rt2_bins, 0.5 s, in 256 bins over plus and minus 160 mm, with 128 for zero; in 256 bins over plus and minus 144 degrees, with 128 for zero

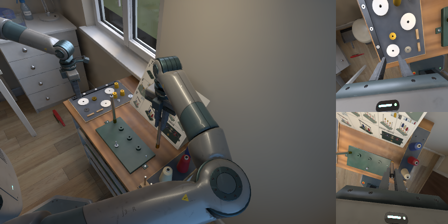R 596 -97 243, 1 0 -100, 24 -97 1, 15. L 453 436 81, 0 0 -100, -8 -100 0, 43. Base. Camera 269 -418 798, 52 46 -72, 75 -64 13

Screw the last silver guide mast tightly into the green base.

0 111 135 101 128 128 130 254 128 128 128 128 128 128 170 128 128 128
